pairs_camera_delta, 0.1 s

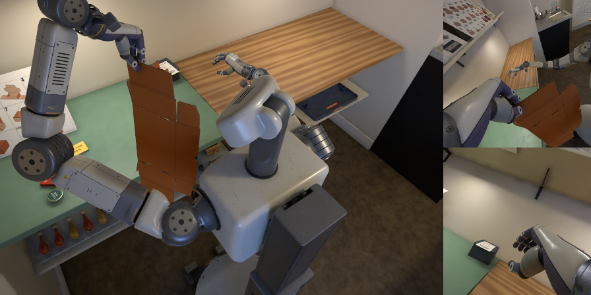R -20 -368 1420, -73 8 68, -40 -85 -33, 30, tips 15 24 124, 21 69 125, 4 69 125, -13 70 122, -28 71 109. L -212 -210 788, 12 66 74, -53 67 -51, 0, tips 15 -40 124, 20 -51 126, 5 -51 125, -13 -49 122, -28 -50 109. Base. Camera 1873, 3 -64 -77

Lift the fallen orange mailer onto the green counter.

R: position x=+3 y=+0 z=-4 rotation rx=+0.2 ry=-0.1 rz=+0.2 grip=+1 thumb thumb_x=+0 thumb_y=-1 thumb_z=+0 little little_x=+0 little_y=+0 little_z=+0 | L: position x=+4 y=+2 z=-5 rotation rx=+0.3 ry=-0.3 rz=+0.3 thumb thumb_x=+0 thumb_y=-38 thumb_z=-21 index index_x=-2 index_y=+30 index_z=-17 middle middle_x=+0 middle_y=+6 middle_z=-3 ring ring_x=+1 ring_y=+7 ring_z=-4 little little_x=+0 little_y=+0 little_z=+0 | base forward=-1 left=+0 turn_left=+0.0
